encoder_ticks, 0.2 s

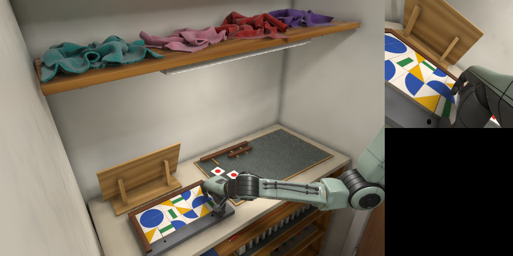R joints -61 10 89 -41 -73 60, 467 429 35, 21 3 -98, 98 6 21, 35, tips 20 20 132, 21 93 135, 8 53 78, -14 50 69. Torso joints 712. Camera -152 783 769, 79 -38 -48, -46 -89 -6
1356,2167,3064,1580,1223,2733,35,20,20,132,21,93,135,8,53,78,-14,50,69,712

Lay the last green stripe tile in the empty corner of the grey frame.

1356,2166,3081,1583,1211,2721,34,19,19,134,21,93,135,8,53,83,-14,49,74,712
